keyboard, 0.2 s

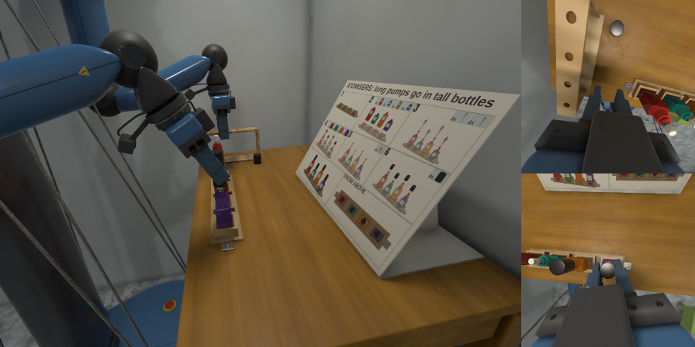R -91 181 429, 42 89 19, 42 0 -91, 26. L -131 197 788, 0 100 0, 26 0 -97, 27. Base. Camera 315, -2 40 92, 100 5 0

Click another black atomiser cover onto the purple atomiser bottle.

R> f12 s1 x25
